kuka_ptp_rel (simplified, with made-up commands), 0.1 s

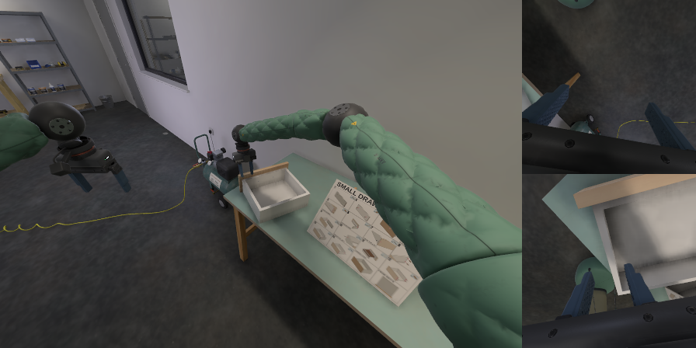R joints 94 2 -121 56 -62 80 23, 908 75 202, -23 -11 -97, 40 -92 0, 44. L joints 56 82 -46 127 92 -100 43, 561 469 422, 0 0 -100, 0 100 0, 110. Torso joints 831. Base. Camera 151 7 802, 78 -1 -62, 0 -100 0

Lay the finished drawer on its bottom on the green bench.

END
